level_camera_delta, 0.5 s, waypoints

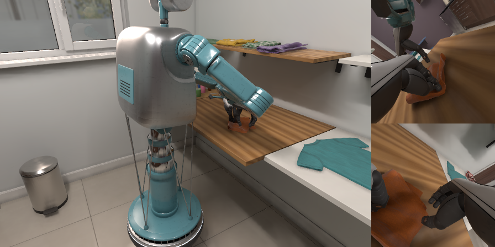R 297 503 1095, 4 100 -5, 98 -5 -21, 33, tips 15 23 125, 21 71 125, 4 71 126. L 248 532 1209, 11 95 -29, -24 31 92, 0, tips 10 -52 120, 20 -39 121, 6 -56 128. Base. Camera 1328, -1 41 91, 100 2 0

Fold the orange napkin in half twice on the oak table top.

R510507504498511491501t500500500i500500500m500500500 L499502500500500500500t509473484i498513492m499520489 B500500500
